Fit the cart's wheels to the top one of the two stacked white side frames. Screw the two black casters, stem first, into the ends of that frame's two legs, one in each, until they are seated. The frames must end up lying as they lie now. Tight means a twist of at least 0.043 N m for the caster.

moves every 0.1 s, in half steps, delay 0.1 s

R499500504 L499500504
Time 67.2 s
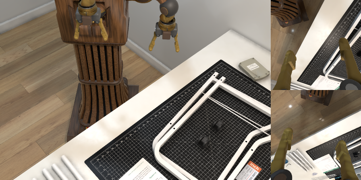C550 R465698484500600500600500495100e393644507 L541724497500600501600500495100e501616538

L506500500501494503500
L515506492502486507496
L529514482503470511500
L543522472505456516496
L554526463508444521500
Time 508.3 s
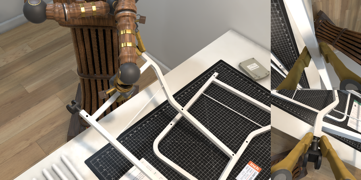C550 R516718485551577462441500419015e417668495 L491728434477592532427462557018e502644490

R498500499577540443500e424604513
R496502501577542445500
R496502501577542445500
R496504501575542444500
R497502503575540442500
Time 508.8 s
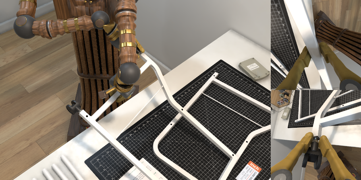C550 R515718484575564487436566460015e401689497 L491728434477592531427462557018e502644490

R497502503575540442500e463606562
R498502506577540443500
R498504508577540445500
R499504508577540443500
R499504510577540443500
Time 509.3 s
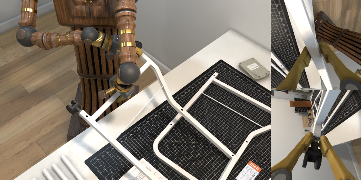C550 R515719484594533489471592525015e393713512 L491728434477592531427462557018e502644490

R501504511577540445500
R501502511575538444500
R503502509575538444500
R501502509572538448515
R501502509552526464500
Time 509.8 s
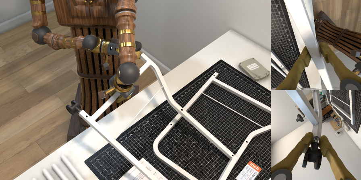C550 R515720484594500466527558577016e402738546 L491728434477592531427463557018e502644490

hold
R501496504506504494500
R501496504
hold
hold
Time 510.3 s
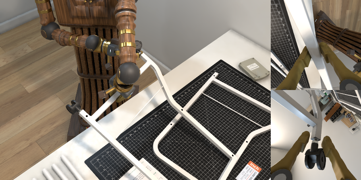C550 R514721484592497461536547581030e406740553 L491727434477592532427462557018e502644490

hold
L503502522
R502494507
hold
R502494507
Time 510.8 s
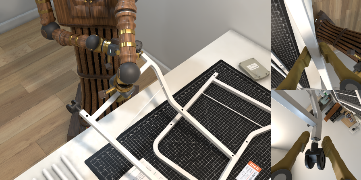C550 R515720484592497461536547581030e406740554 L491728434477592532427462557018e502644490

hold
hold
R499494508469482524500e457470404
R499494510438464547500e426438337
R496492505414452565500e416404298
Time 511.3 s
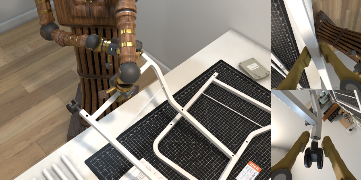C550 R515720485594500466528557577030e405739551 L491727434477592531427462557018e502644490

R497496503408450569500
R499494504406450568500
R501494504408450569500
R499494504408452571500
R499494504408452569500
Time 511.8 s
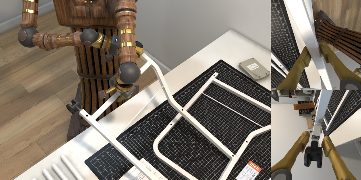C550 R515719484593535490467592521030e393717515 L491728434477592532427462557018e502644490

R500494506416456563500e535374423
R502496507428462554500
R502496507443470545500
R500498506452474537500
R502498507452474537500
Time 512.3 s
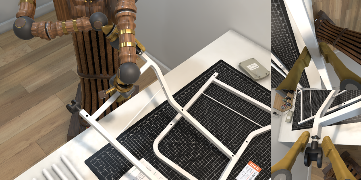C550 R515718484574566485435563458030e400692498 L491728434477592532427462557018e502644490

R502498507444470543500
R504496508433466550500
R502496507428464554500
R502498507442470544500
R500498506461480529500 L502498520
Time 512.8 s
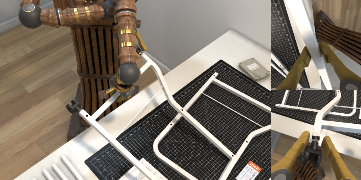C550 R516718485554577466437511423030e411674494 L491728434477592532427462557018e502644490

R500500506478488516500
R498498506486494510500
R500498506489494509500
R500498506488494511500
R501500504486492512500
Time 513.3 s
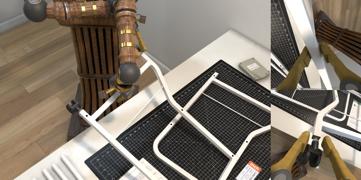C550 R516718485548577458444489418030e418666495 L491728434477592532427462557018e502644490

R501500504477488518500e516490503
R502500507459478531500
R501500509442470544500
R501498509450474536500
hold
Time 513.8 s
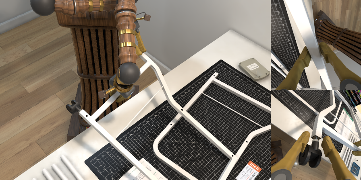C550 R516718485539572443462456418030e425660497 L491728434477592532427462557018e502644491

hold
hold
hold
hold
hold
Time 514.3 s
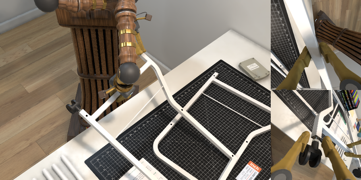C550 R516718486538570440467449420030e429657498 L491728434477592532427462557018e502644491

R499500502
hold
hold
R499500504
hold
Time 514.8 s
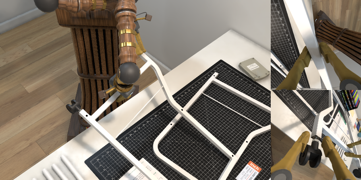C550 R516718485538570440467449420030e428657498 L491728434477592532427462557018e502644491

hold
hold
hold
R501498504500500500492
R503498503500502500480
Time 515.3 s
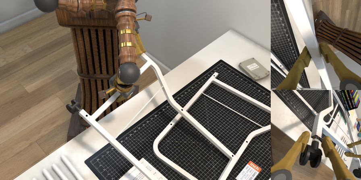C550 R516718485538570440467449420030e428658498 L491728434477592532427462557018e502644491

hold
hold
hold
hold
hold
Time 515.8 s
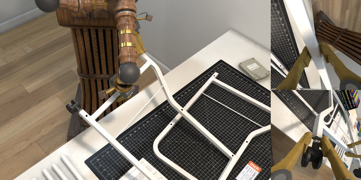C550 R516718485537570439466449421015e429658498 L491728434477592532427462557018e502644491

R499498504503502499500
R497498503525512481500
R497498501550526462494
R496498499569536449500
R498498499575540444500
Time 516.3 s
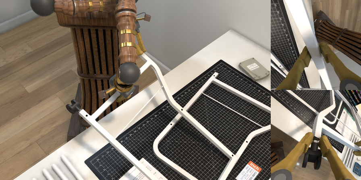C550 R516718485542575450453471417015e425661497 L491728434477592532427462557018e502644491

R498500499575540444500
R497500501575540444500
R497502501575540444500
R497502501575540444500
R497502503575540444500
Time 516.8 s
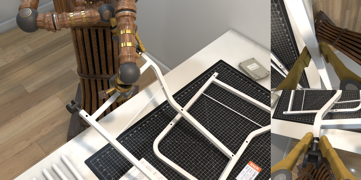C550 R516718484565573479432542440015e407679495 L491728434477592532427462557018e502644491

R498502506575540444500e443610538
R498502506575540444500
R498504508575540444500
R499504510575540444500
R501504511575540444500
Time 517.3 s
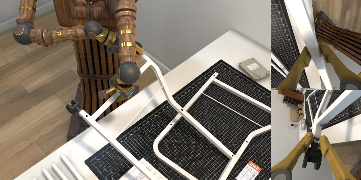C550 R515719483588547491452588499015e395703503 L491727434477592531427462557018e502644491

R502502513575540442500e497604587
R502502513575540442500e510602598
R504502514575538442500e524594607
R504502514575538444500
R505502512575538444500
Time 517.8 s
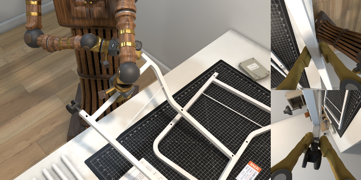C550 R515720483597513479502581559015e394728526 L491727434477592531427463557018e502644491

R505502512572536448515
R503500509550526464500
R501498509525512481500
hold
R501496504
